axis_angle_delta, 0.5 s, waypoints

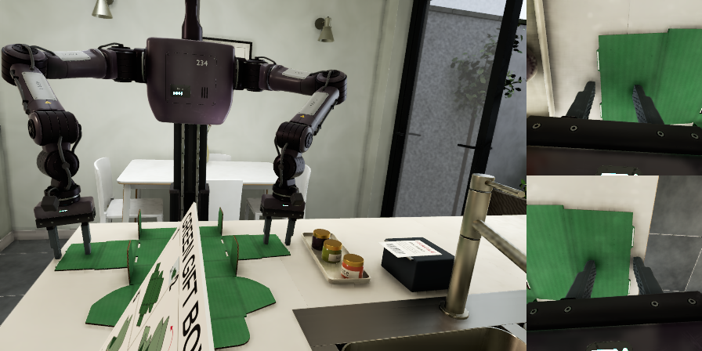R 518 -259 15, -1 8 -100, 15 -98 -8, 50. L 483 239 15, 0 -8 -100, -1 -100 8, 51. Base. Camera 1302 9 388, -95 21 -22, 20 98 7

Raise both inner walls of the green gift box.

right position: -0.1 1.1 -0.2; rotation: 0.46 -0.88 -0.07 1.4; gripper: 5.0
left position: 0.0 -1.1 -0.2; rotation: -0.27 -0.96 0.07 1.5; gripper: 5.0
base: -0.1 0.1 -0.1
